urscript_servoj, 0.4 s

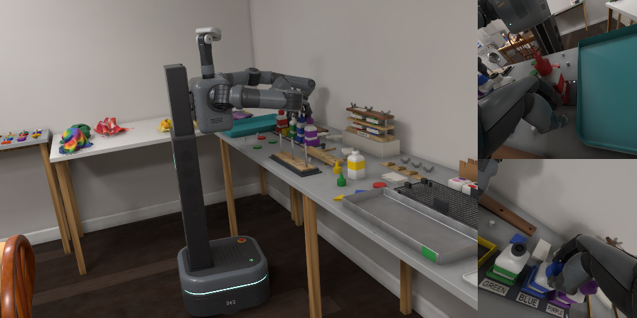R joints 75 37 -75 117 43 -90 93, 528 56 128, 1 0 -100, 100 2 1, 26, tips 17 26 123, 25 68 124, 6 68 124, -14 43 56. L joints 81 49 -92 49 127 -108 -124, 564 351 56, -14 19 -97, 79 61 0, 22, tips 16 -28 124, 25 -66 125, 6 -66 125, -13 -40 66. Torso joints 586. Base. Camera -246 -2224 669, 17 94 -29, 97 -21 -10
servoj([1.3007, 0.6527, -1.3007, 2.0369, 0.7456, -1.5677, 1.6211]) # right
rq_move(185) # right
set_thumb([0.017, 0.026, 0.123]) # right
set_index([0.025, 0.068, 0.124]) # right
set_middle([0.006, 0.068, 0.124]) # right
set_ring([-0.014, 0.043, 0.056]) # right
servoj([1.4069, 0.8619, -1.6058, 0.8511, 2.2108, -1.8851, -2.1648]) # left
rq_move(197) # left
set_thumb([0.016, -0.028, 0.124]) # left
set_index([0.025, -0.066, 0.125]) # left
set_middle([0.006, -0.066, 0.125]) # left
set_ring([-0.013, -0.040, 0.066]) # left
set_torso([0.586])
set_base([0.000, 0.000, 0.0000])

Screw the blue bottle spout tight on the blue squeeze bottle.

servoj([1.3417, 0.5079, -1.2992, 1.9174, 0.8098, -1.8374, 1.9728]) # right
rq_move(225) # right
set_thumb([0.021, 0.055, 0.112]) # right
set_index([0.024, 0.052, 0.119]) # right
set_middle([0.006, 0.054, 0.119]) # right
servoj([1.4077, 0.8638, -1.6057, 0.8531, 2.2115, -1.8854, -2.1642]) # left
rq_move(198) # left
set_index([0.025, -0.065, 0.125]) # left
set_middle([0.006, -0.065, 0.125]) # left
set_ring([-0.013, -0.040, 0.067]) # left
set_base([0.000, 0.000, -0.0004])
